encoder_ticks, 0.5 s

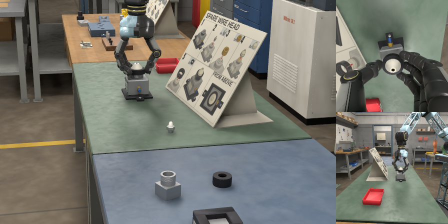R joints 20 40 36 103 -31 47 -116, 719 80 974, 1 0 -100, -85 53 0, 50, tips 0 -35 176, 30 26 177, 0 38 179, -30 24 176. Torso joints 534. Camera -143 -1503 1436, 50 80 -32, 85 -52 1
2273,2500,2460,3219,1698,2585,726,50,0,-35,176,30,26,177,0,38,179,-30,24,176,534

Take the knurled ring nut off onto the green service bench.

2352,2548,2585,3222,1585,2632,259,34,0,-22,172,30,24,176,0,23,176,-30,24,176,534
